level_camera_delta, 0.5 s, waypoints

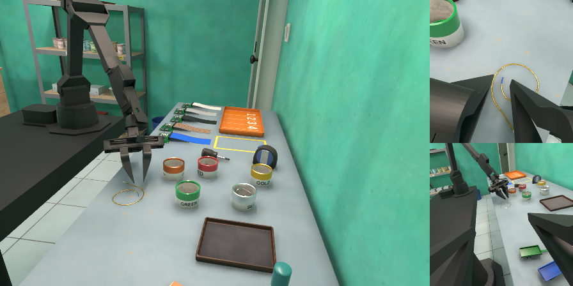R -303 186 158, 24 29 93, 97 -9 -22, 66. L -169 369 589, 23 74 -63, -94 1 -34, 22. Camera 407, 3 40 91, 100 -7 0

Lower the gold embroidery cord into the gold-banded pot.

R500500500500500500500 L498501501499499501500
